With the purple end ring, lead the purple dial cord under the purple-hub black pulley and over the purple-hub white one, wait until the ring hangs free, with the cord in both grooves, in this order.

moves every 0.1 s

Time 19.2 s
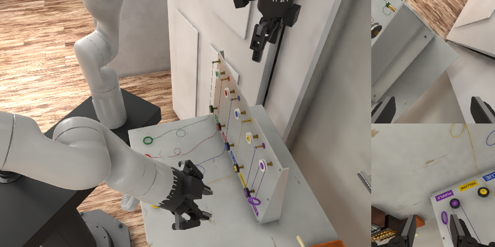C549 R508650323558580515508475597042e402540289 L546616409500600500555500583085e468532401

hold
hold
hold
hold
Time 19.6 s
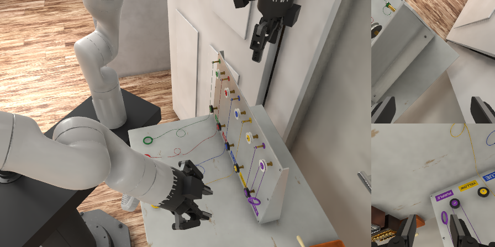C549 R508650323558580515508475597042e402540289 L546616409500600500555500583085e468532401

hold
hold
hold
hold
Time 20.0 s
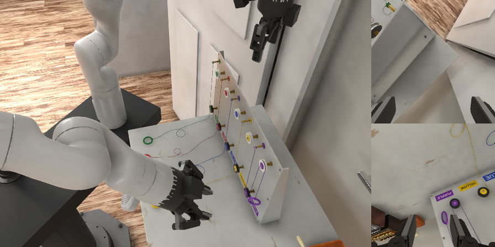C549 R508650323558580515508475597042e402540289 L546616409500600500555500583085e468532401

hold
hold
hold
hold
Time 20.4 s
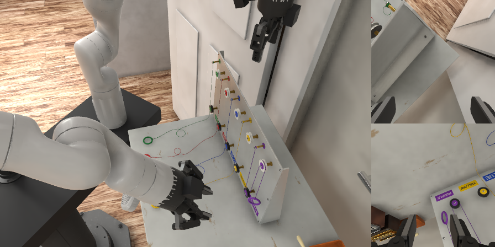C549 R508650323558580515508475597042e402540289 L546616409500600500555500583085e468532401

hold
hold
hold
hold
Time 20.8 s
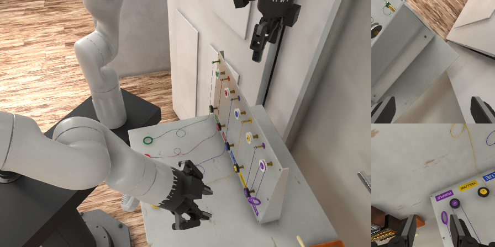C549 R508650323558580515508475597042e402540289 L546616409500600500555500583085e468532401

hold
hold
hold
hold
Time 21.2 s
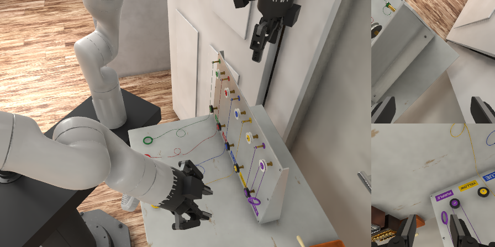C549 R508650323558580515508475597042e402540289 L546616409500600500555500583085e468532401

done
